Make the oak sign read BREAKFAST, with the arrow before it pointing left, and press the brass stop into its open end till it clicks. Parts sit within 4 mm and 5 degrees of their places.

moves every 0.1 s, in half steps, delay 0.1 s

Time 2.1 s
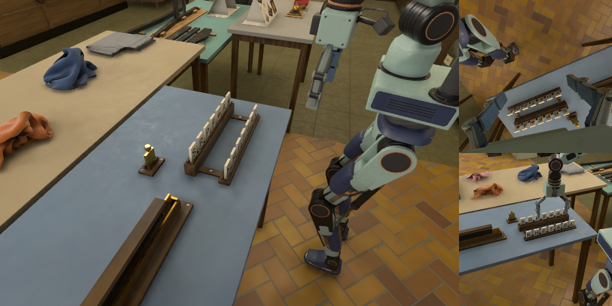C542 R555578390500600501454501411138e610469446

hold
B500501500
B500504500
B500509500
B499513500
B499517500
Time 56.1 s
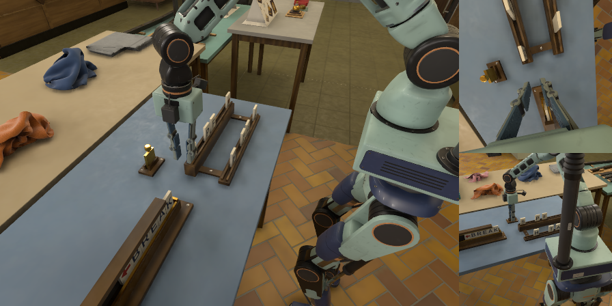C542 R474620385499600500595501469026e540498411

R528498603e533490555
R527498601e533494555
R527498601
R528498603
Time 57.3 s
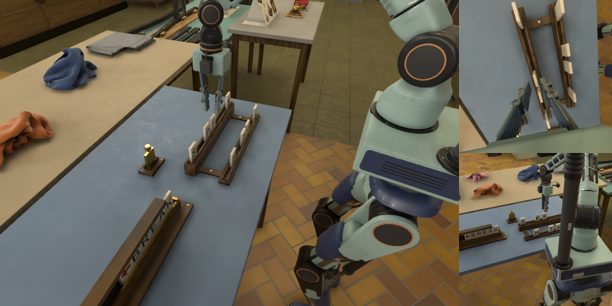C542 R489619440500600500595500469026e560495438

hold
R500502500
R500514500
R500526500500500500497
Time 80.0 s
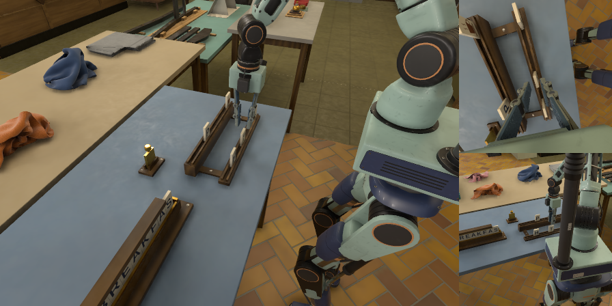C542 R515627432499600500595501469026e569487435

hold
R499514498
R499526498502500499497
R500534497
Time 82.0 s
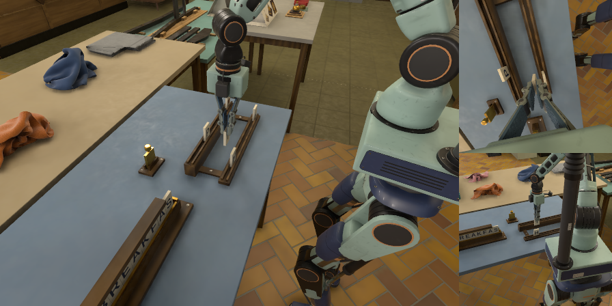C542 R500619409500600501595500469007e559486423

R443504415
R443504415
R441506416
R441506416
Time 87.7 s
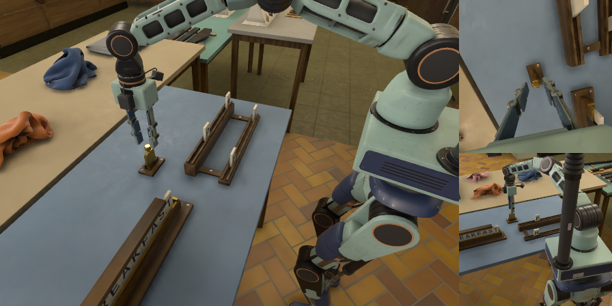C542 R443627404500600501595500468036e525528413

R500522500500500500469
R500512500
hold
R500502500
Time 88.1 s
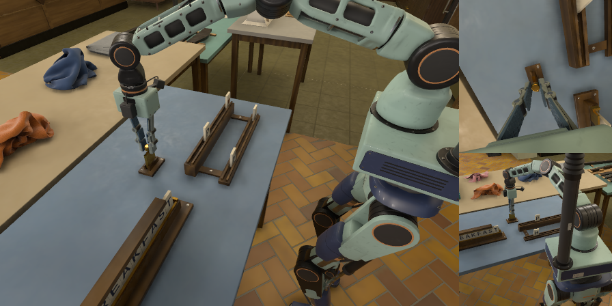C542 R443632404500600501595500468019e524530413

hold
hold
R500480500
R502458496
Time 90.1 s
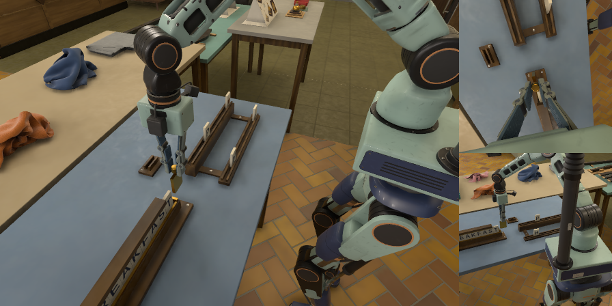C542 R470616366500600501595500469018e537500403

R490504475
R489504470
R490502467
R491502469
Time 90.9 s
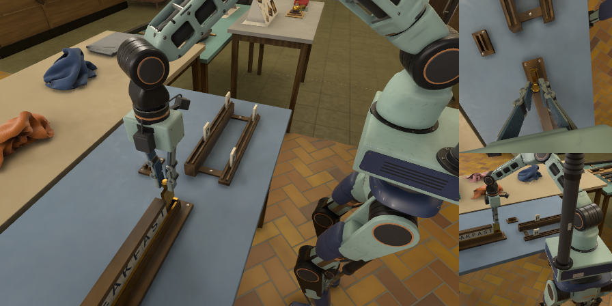C542 R466618355500600501595500469018e532505396

R499510498
R499514498
R500516500
R500516500
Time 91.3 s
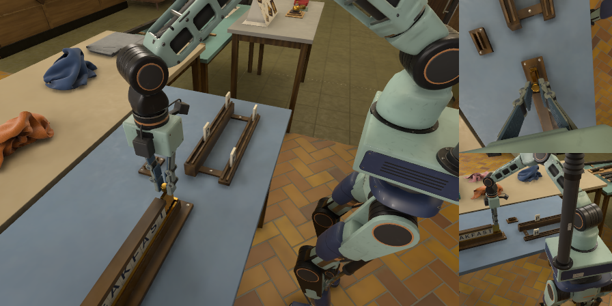C542 R466620355500600501595500469018e531507395

R500510500
hold
hold
R500504500
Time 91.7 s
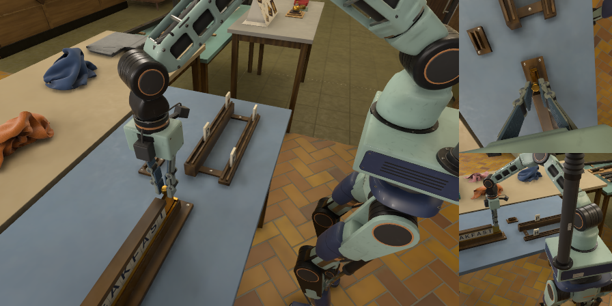C542 R466622355500600501595500469018e531508395

R500510500
R500514500
R500518500
R500520500
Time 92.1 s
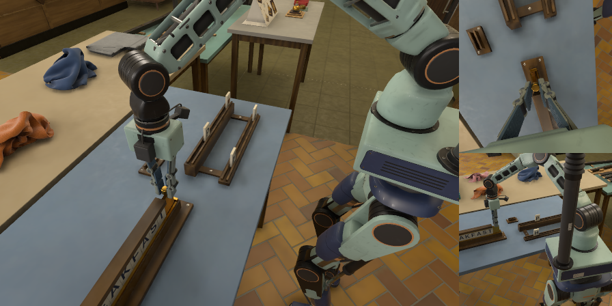C542 R466623355500600501595500469018e530508395

R500522500
R501522502
hold
hold
R500512500
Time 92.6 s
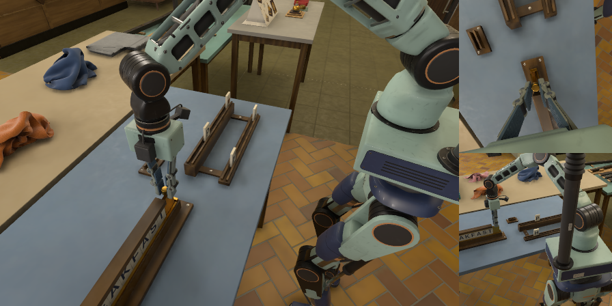C542 R466623355499600501595501469018e530508395

R500506500
R500500500
R500496500
hold
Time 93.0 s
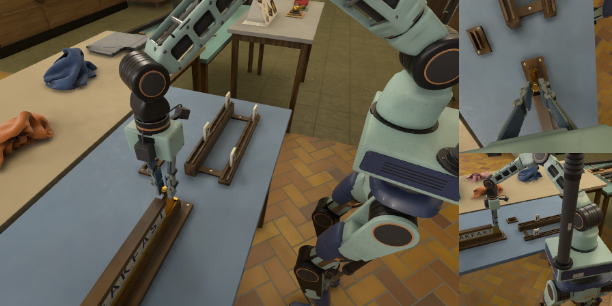C542 R466623355500600501595501469018e531508395

hold
R500498500499502498525
R500494500499502498538
R501478502
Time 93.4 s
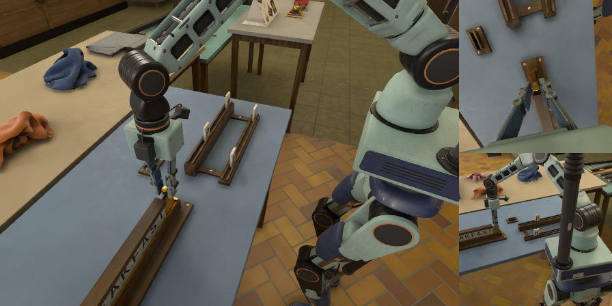C542 R466623355500600500595500468027e531508395

R504454502500498500537
R517436509e526462517
R533430520500500500521
R548436531
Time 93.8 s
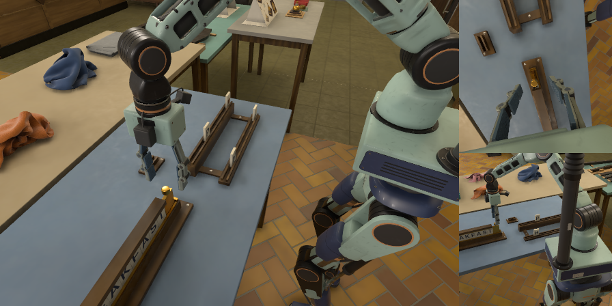C542 R468612356500600500595500469071e534503397

R556446535
R552458533
R541468526
R524484514
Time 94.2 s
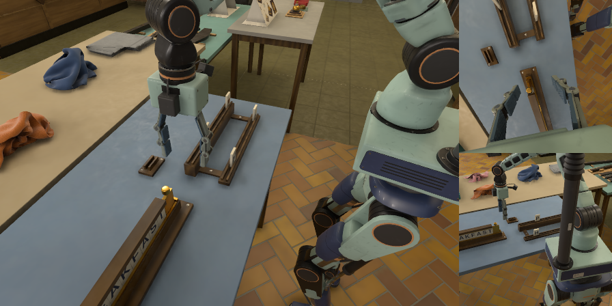C542 R479601363499600500595501468080e546490402

hold
hold
R497500500502500499500
hold
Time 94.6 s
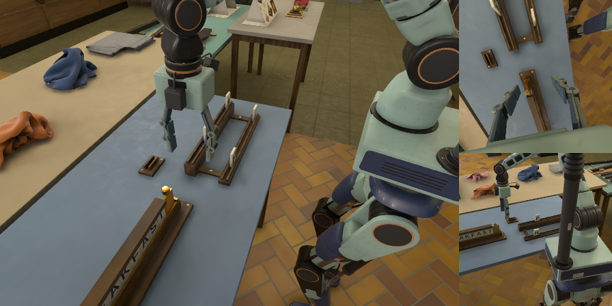C542 R481600364500600500595500468081e549487403

hold
hold
hold
hold
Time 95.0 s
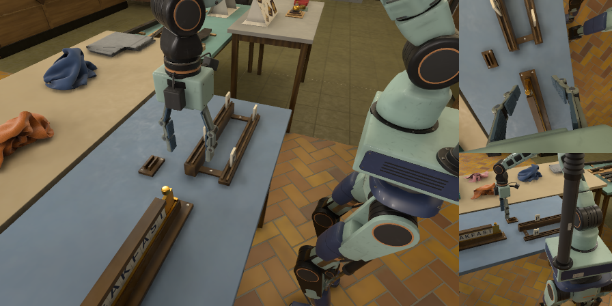C542 R481600364500600501595500468081e548488403

hold
hold
hold
hold
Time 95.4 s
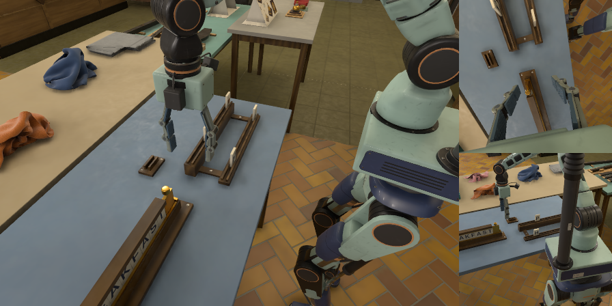C542 R481600364500600501595500468081e548488403

done
